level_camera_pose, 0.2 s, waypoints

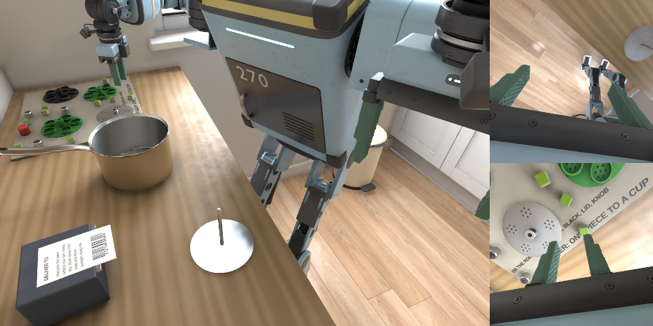R -404 411 924, -5 100 1, 7 -1 100, 34. L 172 203 226, 0 100 0, -74 0 67, 110. Base. Camera 506, -1 64 77, 100 1 0
R399603481495600501507499600034 L543551307500600500426500567110 B500500500

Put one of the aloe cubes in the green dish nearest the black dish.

R401610486499600501505499600034 L543551306500600500426500567110
